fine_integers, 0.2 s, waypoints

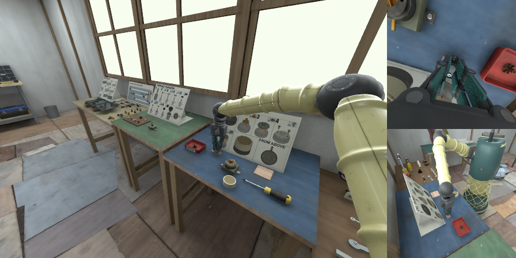R 887 -108 53, -1 0 -100, 52 86 -1, 13. Base. Camera 142 4 553, 89 4 -46, 5 -100 0
88687,-10832,5329,-8410,-30216,97,1347,0,0,0

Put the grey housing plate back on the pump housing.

86719,-11668,7421,-4629,-31015,35,0,-2,6,-1
